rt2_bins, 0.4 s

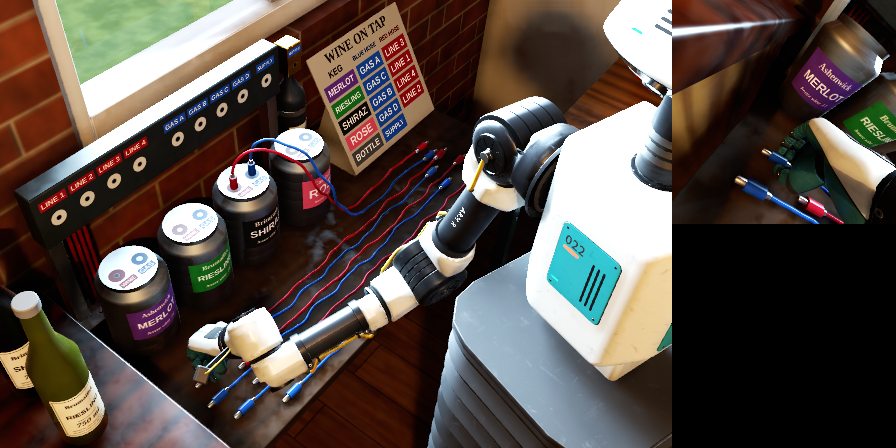R 402 -446 13, 6 1 -100, 32 -95 1, 12, tips 15 36 122, 21 63 125, 4 64 124, -13 66 122, -27 68 109. Base. Camera 608 303 1187, -38 -58 -72, -84 53 1

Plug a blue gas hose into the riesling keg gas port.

0 128 128 128 128 128 128 180 128 119 130 128 132 129 128 130 129 128 129 128 128 129 128 128 128 128
